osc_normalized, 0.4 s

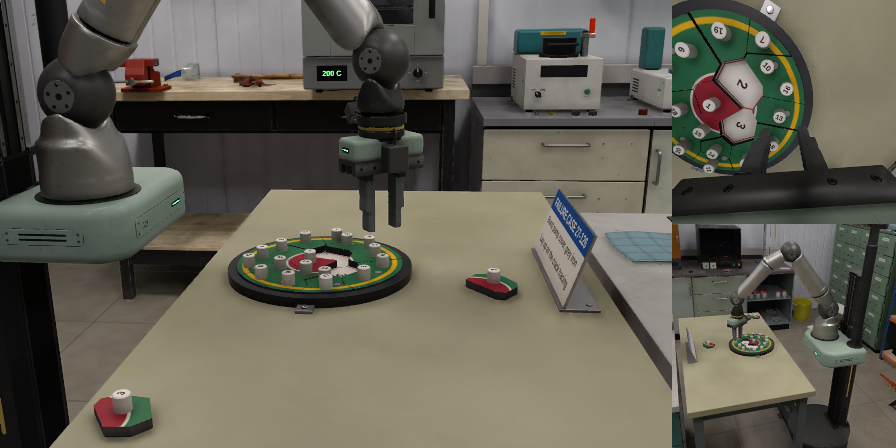R 524 -93 73, 1 0 -100, 81 59 1, 32. Base. Camera 599 -1070 354, -14 95 -28, 99 14 -2

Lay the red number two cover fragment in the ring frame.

[0.419, -0.194, 0.044, 0.000, -0.002, 0.268, 0.42, 0.000, 0.000, 0.000]
